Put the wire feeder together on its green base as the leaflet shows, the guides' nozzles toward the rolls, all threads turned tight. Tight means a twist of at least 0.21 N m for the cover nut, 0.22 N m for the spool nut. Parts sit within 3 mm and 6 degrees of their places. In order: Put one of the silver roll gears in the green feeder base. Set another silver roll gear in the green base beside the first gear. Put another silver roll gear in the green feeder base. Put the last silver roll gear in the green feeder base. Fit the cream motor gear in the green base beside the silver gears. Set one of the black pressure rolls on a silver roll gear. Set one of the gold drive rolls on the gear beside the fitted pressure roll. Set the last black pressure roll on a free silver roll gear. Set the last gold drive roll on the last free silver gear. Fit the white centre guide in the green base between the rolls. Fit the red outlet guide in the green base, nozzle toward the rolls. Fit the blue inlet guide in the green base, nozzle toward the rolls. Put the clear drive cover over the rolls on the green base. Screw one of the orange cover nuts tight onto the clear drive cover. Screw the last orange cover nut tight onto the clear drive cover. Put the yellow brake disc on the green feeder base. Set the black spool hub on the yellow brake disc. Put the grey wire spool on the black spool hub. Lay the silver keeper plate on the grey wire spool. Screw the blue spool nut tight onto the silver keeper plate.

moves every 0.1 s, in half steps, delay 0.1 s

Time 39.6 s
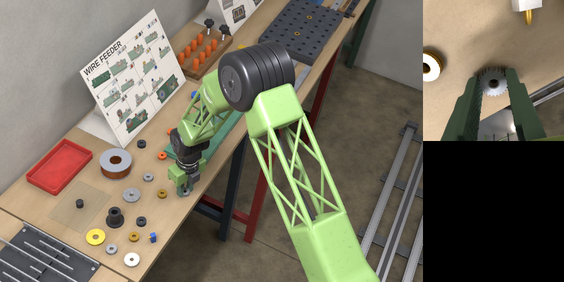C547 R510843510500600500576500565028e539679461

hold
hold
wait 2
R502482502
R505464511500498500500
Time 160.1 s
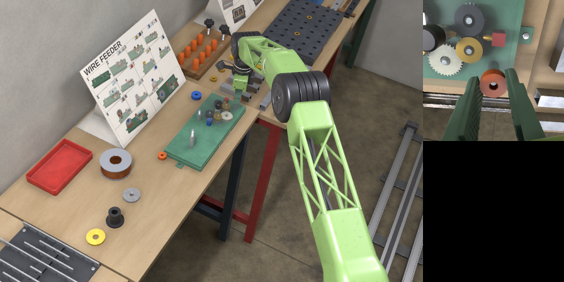C547 R553829605500600500522500598027e576724499

R502504500500582500500
R502504500500582500500
R500504500500582500500
R502504500500582500500
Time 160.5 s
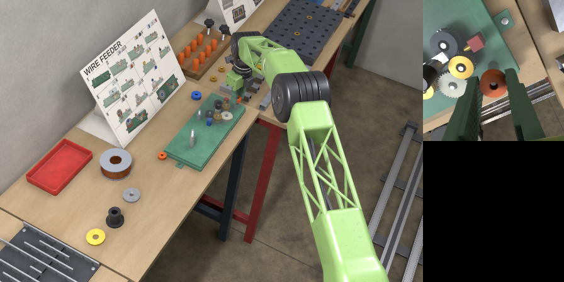C547 R553829605500600500574500567027e576724499

R502504498500580500500
R502504498500580500500
R500504498500582500500
R500504498500582500500
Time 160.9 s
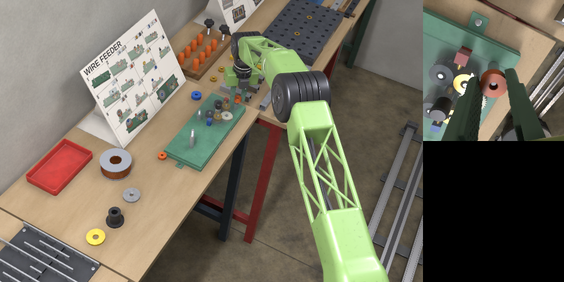C547 R553829605500600500599500512027e576724499

R502504498500582500500
R502504498500582500500
R500504498500582500500
R500504498500582500500
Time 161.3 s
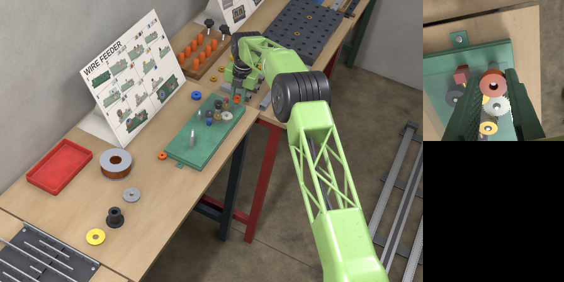C547 R553829605500600500588500452027e576724499

R500504498500582500500
R500504500500582500500
R500504500500582500500
R500504500500580500500
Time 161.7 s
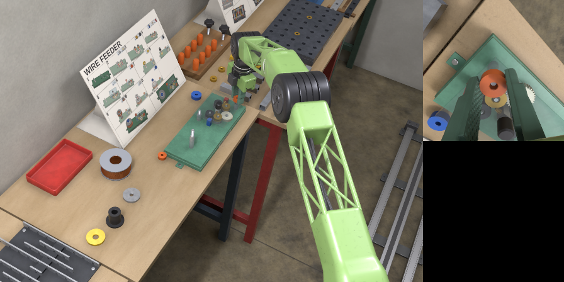C547 R553829605500600500544500410027e576724499

R500504500500580500500
R500504500500582500500
R500504500500582500500
R500504500500582500500
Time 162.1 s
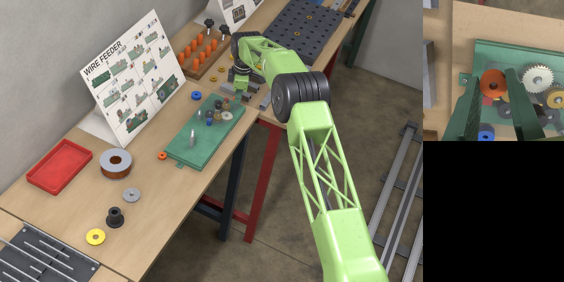C547 R553829605500600500485500401027e576724499

R500504500500582500500
R500504500500582500500
R500504500500580500500
R500504500500572500500
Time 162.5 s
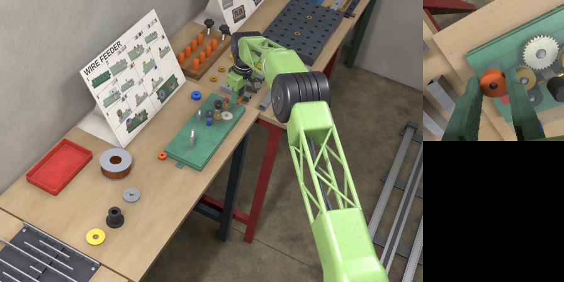C547 R553829605500600500430500428027e576724499

R500504500500560500510
R500504500500534500508
hold
R500498500502480500500
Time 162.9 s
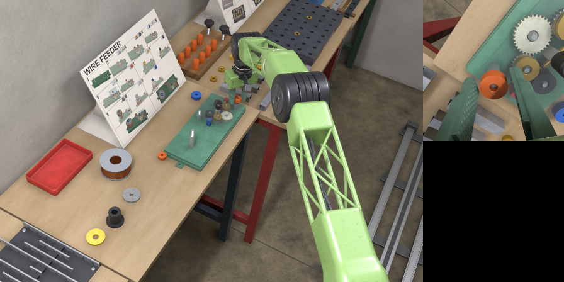C547 R553830605500600500410500456036e576725499

R500498500502456500500
R500500500500438500500
R500502500498426500500
R500502500500420500500
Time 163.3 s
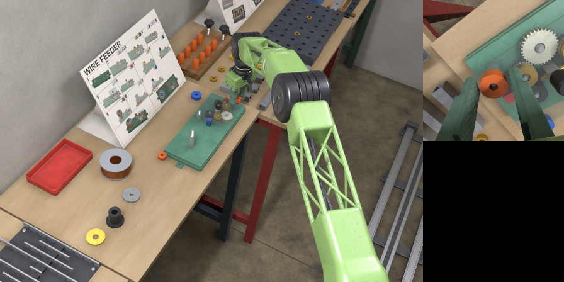C547 R553829605500600500432500427036e576724499

R500500500500418500500
R500498500500420500500
R500500500500420500500
R500500500500420500500
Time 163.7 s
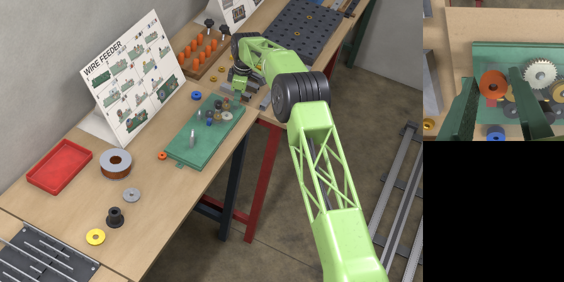C547 R553829605500600500486500401036e576724499

R500500500500420500500
R500502500500420500500
R500498500500420500500
R500500500500420500500
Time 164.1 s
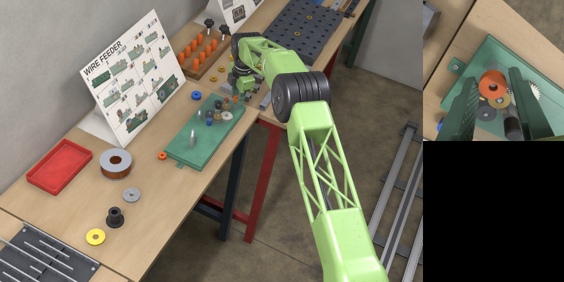C547 R553829605500600500546500411036e576724499

R500500500500420500500
R500500500500420500500
R500500500500420500500
R500500500500420500500
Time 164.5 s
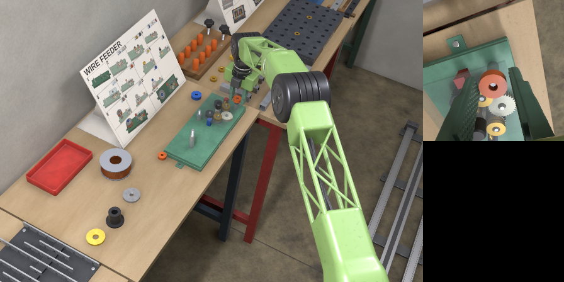C547 R553829605500600500589500454036e576724499

R500500500500418500500
R500500500500418500500
R500500500500420500500
R500500500500420500500
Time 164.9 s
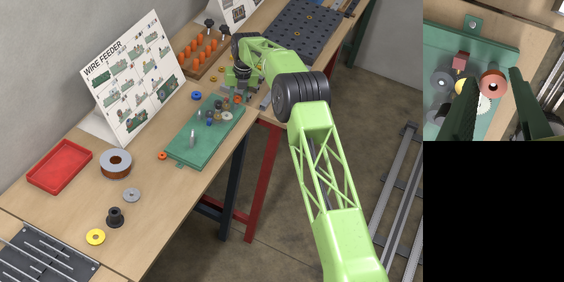C547 R553829605500600500599500515036e576724499

R500500500500420500500
R500500500500420500500
R500500500500420500500
R500500500500420500500
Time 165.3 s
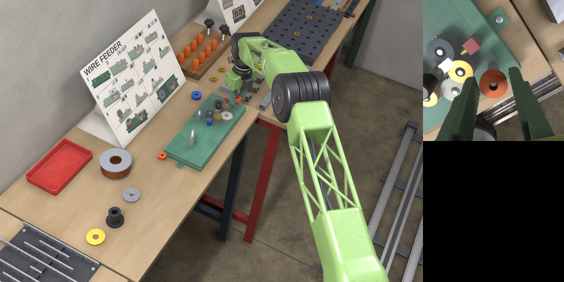C547 R553829605500600500573500569036e576724499

R500500500500420500500
R500500500500420500500
R500500500500420500500
R500500500500420500500
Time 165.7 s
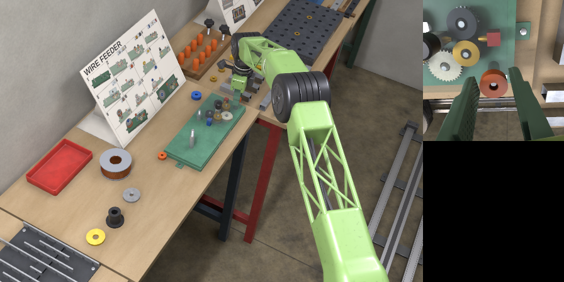C547 R553829605500600500520500598036e576724499

R500500500500420500500
R500500500500424500500
R500500500502434500500
R500500500502450500481
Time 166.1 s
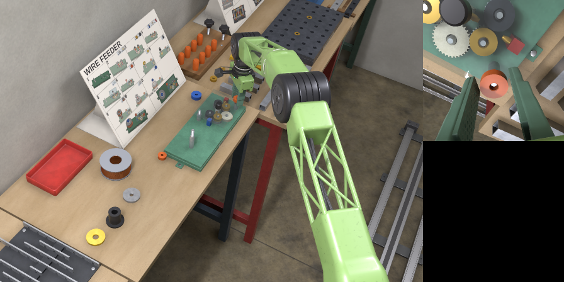C547 R553829605500600500462500592036e576724499

R500500500500476500500
hold
hold
hold
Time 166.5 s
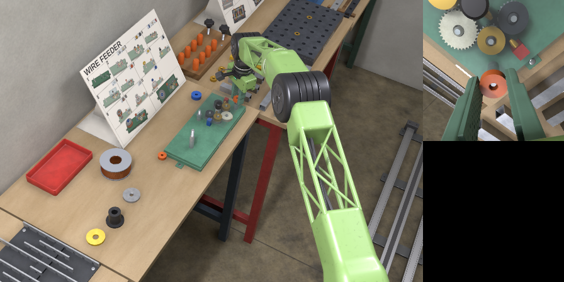C547 R553829605500600500447500585028e576724499

hold
R500500500500524500500
R500500500500548500500
R500500500500566500500
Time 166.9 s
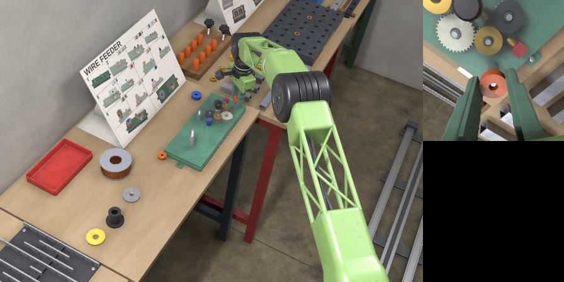C547 R553829605500600500458500591027e576724499

R500500500500576500500
R500500500500580500500
R500500500500580500500
R500500500500580500500
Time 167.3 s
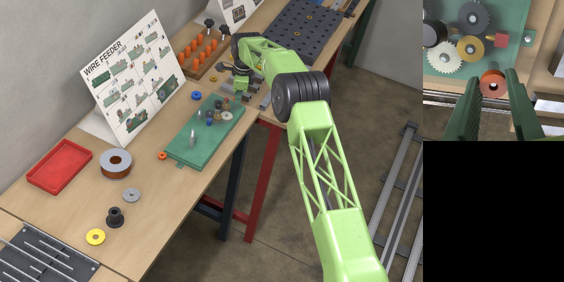C547 R553829605500600500515500599027e576724499

R500500500500580500500
R500500500500580500500
R500500500500580502500
R500500500500580502500
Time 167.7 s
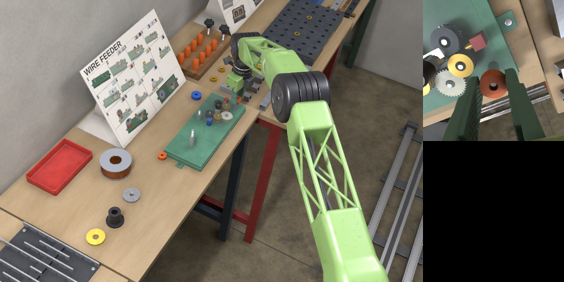C547 R553829605500600500569500573027e576724499

R502500500500582500500
R500500500500582500500
R500500500500580500500
R500500500500580500500
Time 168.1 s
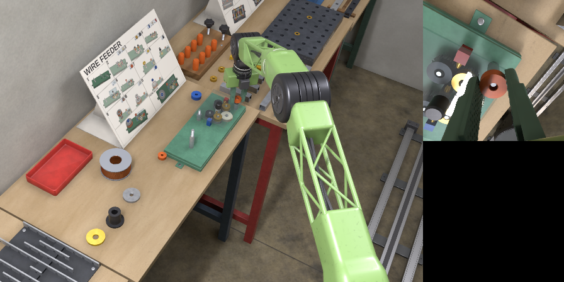C547 R553829605500600500598500519027e576724499

R500500500500580502500
R500500500500580502500
R500500500500580500500
R500500500500580500500
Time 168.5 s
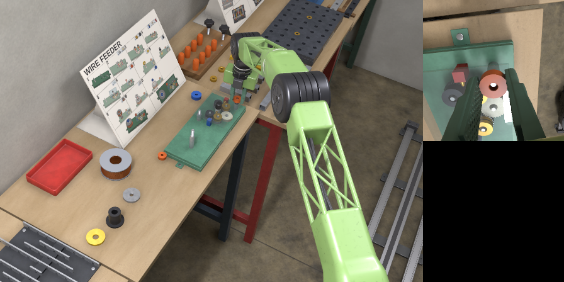C547 R553829605500600500591500459027e576724499

R500502500500582500500
R500502500500582500500
R500502500500580500500
R500502500500580500500
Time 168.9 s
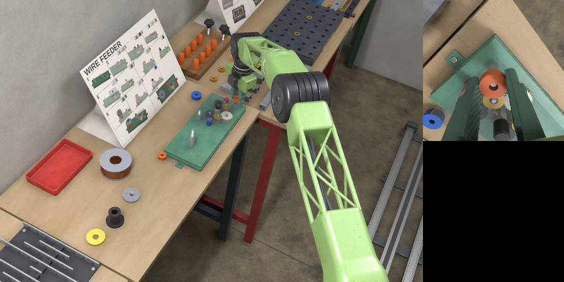C547 R553829605500600500551500414027e576724499

R500502500500580500500
R500502500500580500500
R500502500500580500500
R500502500500580500500
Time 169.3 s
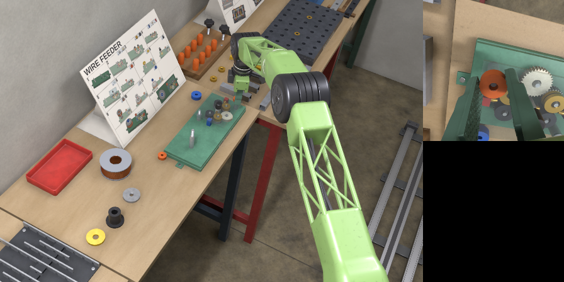C547 R553829605500600500492500400027e576725499

R500502500500582500500
R500502500500582500500
R500502500500580500500
R500502500502574500500
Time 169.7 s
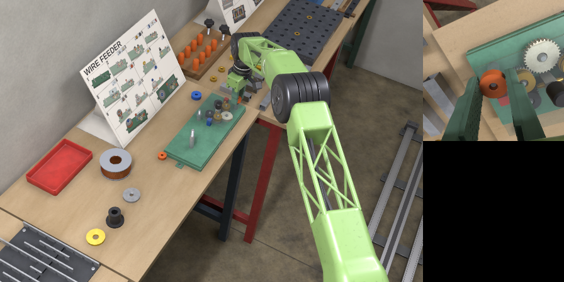C547 R553829605500600500435500424027e576725499

R500502500502566500500
R500502500500548500510
R500500500500520500508
R500500500500492500500
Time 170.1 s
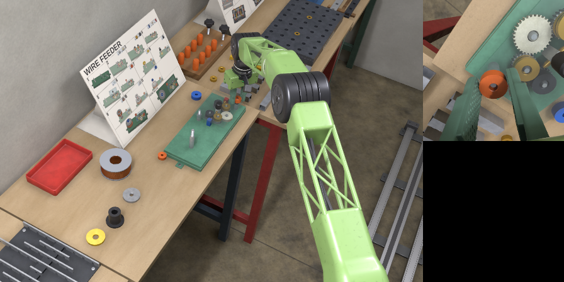C547 R553830605500600500410500457035e576725499

R500498500500468500500
R500500500500446500500
R500500500500430500500
R500500500500422500500
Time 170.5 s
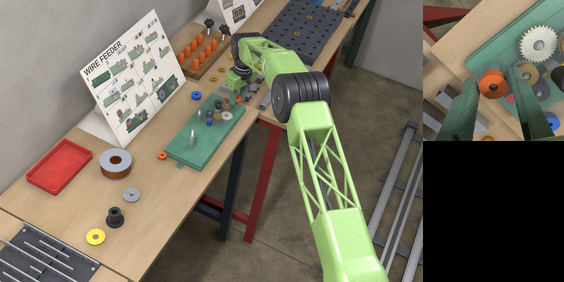C547 R553830605500600500426500432036e576724499

R500500500500420500500
R500500500500420500500
R500500500500420500500
R500500500500420500500
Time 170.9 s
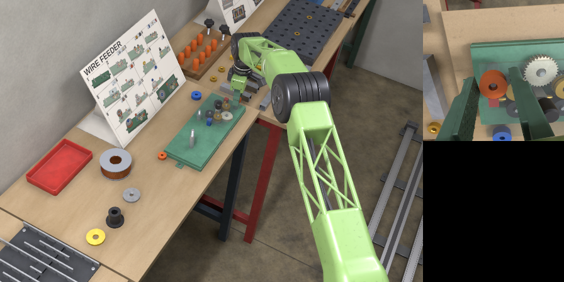C547 R553830605500600500479500402036e576725499

R500500500500420500500
R500500500500420500500
R500500500500420500500
R500498500500420500500
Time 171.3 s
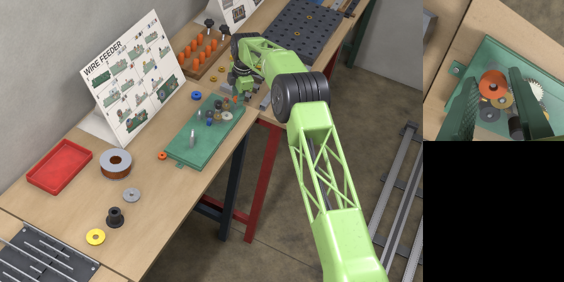C547 R553830605500600500539500408036e576725499

R500500500500420500500
R500502500500420500500
R502500500500420500500
R502498500500418500500
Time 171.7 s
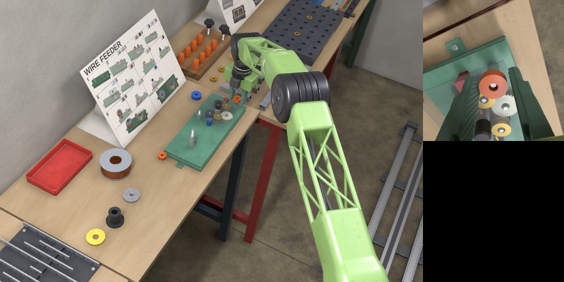C547 R553830605500600500585500447036e576724499

R500500500500418500500
R500500500500420500500
R500500500500420500500
R500500500500420500500
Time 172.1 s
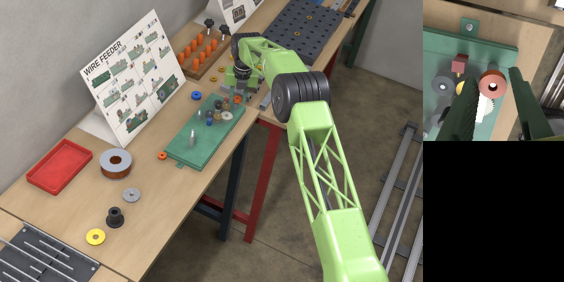C547 R553830605500600500600500506036e576724499

R500500500500420500500
R500500500500420500500
R500500500500420500500
R500500500500420500500
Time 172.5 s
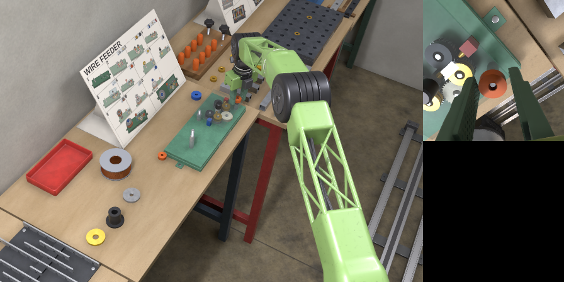C547 R553830605500600500578500563036e576724499

R500500500500420500500
R500500500500420500500
R500500500500420500500
R500500500500420500500
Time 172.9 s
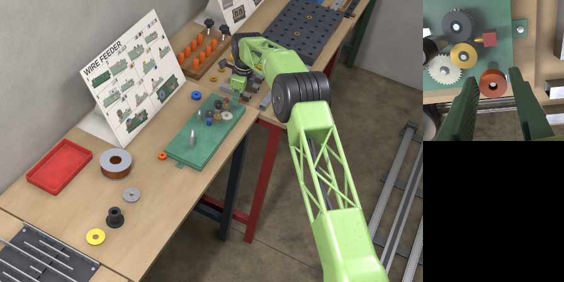C547 R553830605500600500527500596036e576724499

R500500500500420500500
R500500500500420500500
R500500500500428500500
R500500500500440500481
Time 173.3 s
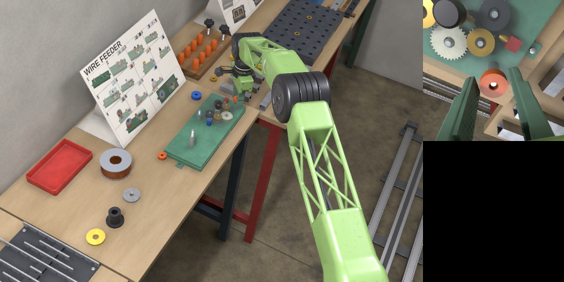C547 R553830605500600500468500595036e576724499

R500500500500464500500
hold
hold
R500500500500524500500
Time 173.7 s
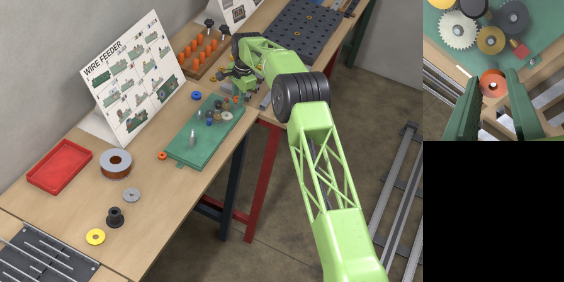C547 R553830605500600500448500585028e576725499

R500500500500550500500
R500500500500566500500
R500500500500576500500
R500500500500580500500
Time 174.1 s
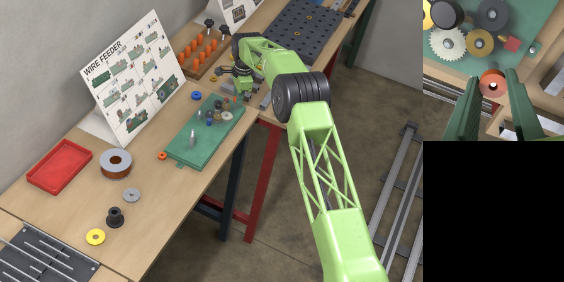C547 R553830605500600500484500599027e576725499

R500500500500580500500
R500500500500580500500
R500500500500580500500
R500500500500580500500
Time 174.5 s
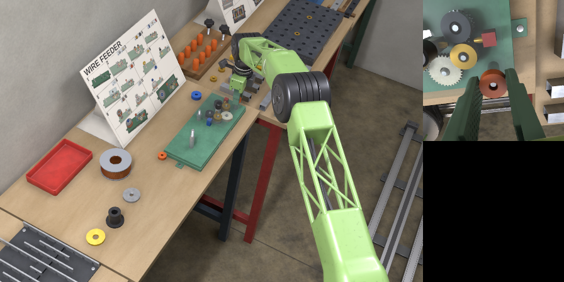C547 R553830605500600500544500590027e576724499

R500500500500580500500
R500500500500580500500
R500500500500582500500
R500500500500582500500
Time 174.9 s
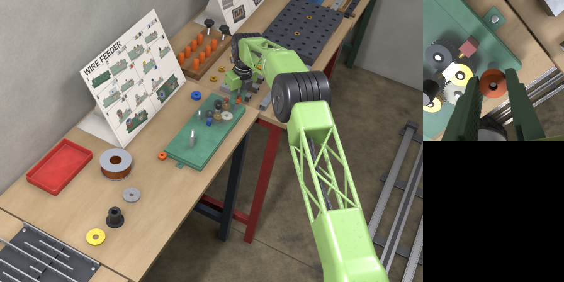C547 R553830604500600500588500548027e576724499

R500500500500580500500
R500500500500580500500
R500500500500580500500
R502500500500580500500
